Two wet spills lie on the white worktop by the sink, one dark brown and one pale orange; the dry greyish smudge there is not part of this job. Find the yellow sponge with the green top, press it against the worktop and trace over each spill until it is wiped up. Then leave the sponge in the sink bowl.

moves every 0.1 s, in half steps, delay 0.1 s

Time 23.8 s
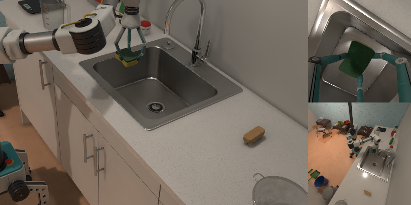C537 R492723619500600500580500560064t500461700i533521700m468520700e457655535

R525592456e502542468
R510618480e506544486
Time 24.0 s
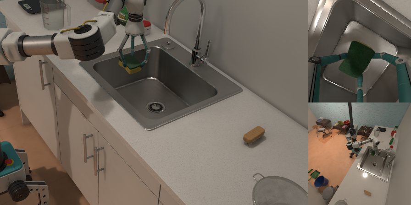C537 R496728613500600500580500560064t500461700i533521700m468520700e457658530

R503634492e509554491
R499640498e510556497
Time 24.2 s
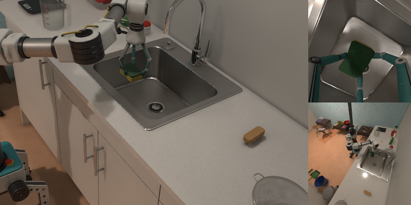C537 R497738611499600500580501560064t500461700i533521700m468520700e457661528

R498638501e510558502
R496630500e509548509
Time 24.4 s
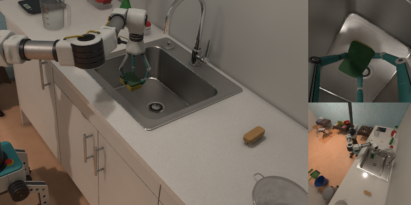C537 R497750611500600499580501560064t500461700i533521700m468520700e458665528

R496618500
R496598500
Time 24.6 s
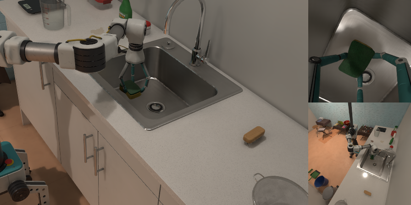C537 R497760611500600499580501560064t500461700i533521700m468520700e459669529

R498574501
R497550499
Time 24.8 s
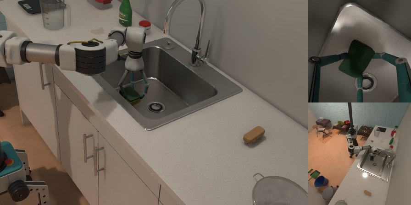C537 R497768611499600499580501560064t500461700i533521700m468520700e460672530

R497530499
hold
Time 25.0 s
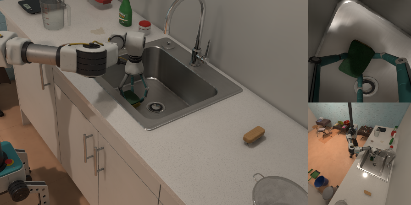C537 R497773611500600499580501560064t500461700i533521700m468520700e460674530

hold
hold
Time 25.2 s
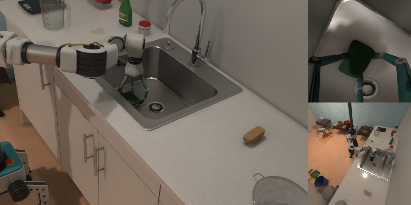C537 R497774611500600500580500560064t500461700i533521700m468520700e460675530

hold
Rt500503499i498497499m501497499
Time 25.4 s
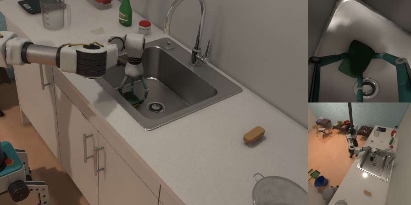C537 R497774611500600500580500560064t500461700i533521700m468520700e460675530

Rt500495500i505501500m495501500
R498498501t500487500i512505500m488506500
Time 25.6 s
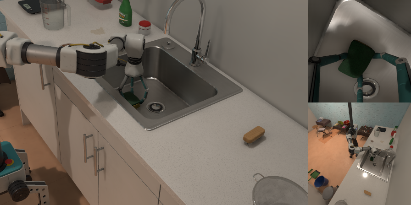C537 R497774611500600500580500560066t500460700i533521700m467521700e460675530

Rt500486500i514506500m487506500
Rt500489499i512506499m488505499
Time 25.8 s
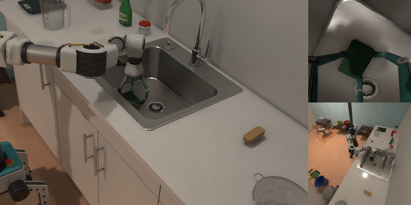C537 R497774611500600500580500560083t500451700i541524700m459525700e460675530

Rt500495499i505503499m494502499
Rt500499500m499501500
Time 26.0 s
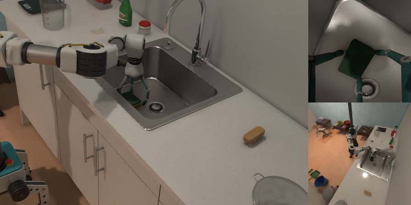C537 R497774611500600500580500560099t500444699i548528700m452528700e460675530

Rt500501500m501500500
R496492502t500495500i505503500m495503500
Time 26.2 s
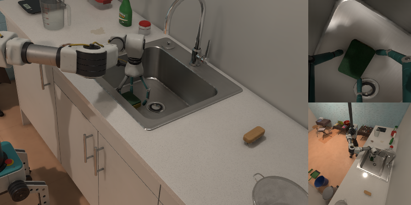C537 R497774611500600500580500560099t500444699i548528699m451528699e460675530

R496482500t500492500i507504500m493504500
R497462499t500496500i504502500m496502500
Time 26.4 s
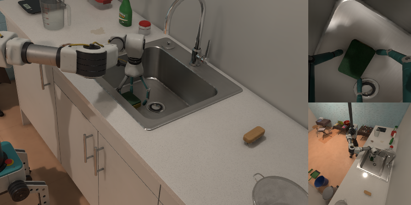C537 R497774611500600500580500560105t500441699i551529699m449529700e460675530

R497436499t500495500i505503500m495503500
R498408501e494468487
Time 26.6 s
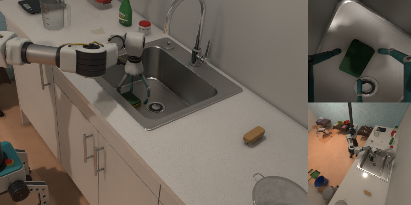C537 R497771611500600500580500560112t500438699i554531699m446531700e460675530

R496384502e493458490
R496366502e491450491
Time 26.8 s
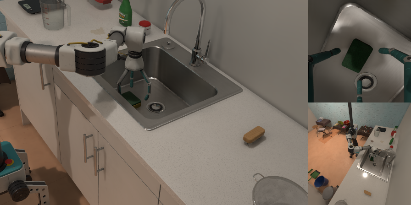C537 R497764611500600500580500560119t500434699i557533700m443533700e459673529

R496356500e490448494
R495352498t500495500i504503500m496502500e490446498
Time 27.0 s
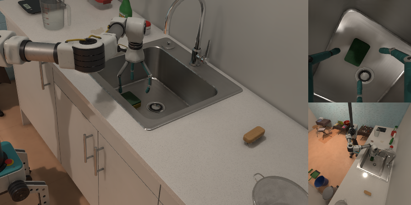C537 R497753611500600500580500560119t500434699i557533699m443533700e459669528

R491352495t500489500i509505500m491505500e491448495
R481354489t500485500i513507500m487508500e486454489
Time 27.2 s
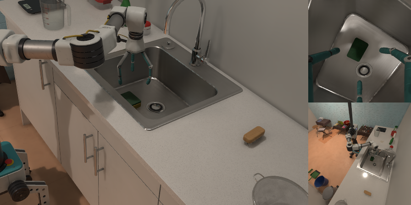C537 R497741611500600500580500560125t500431699i560535700m440534700e458664527

R468358480t500483500i515508500m485509500e481452480
R459364471t500483500i515509500m485509500
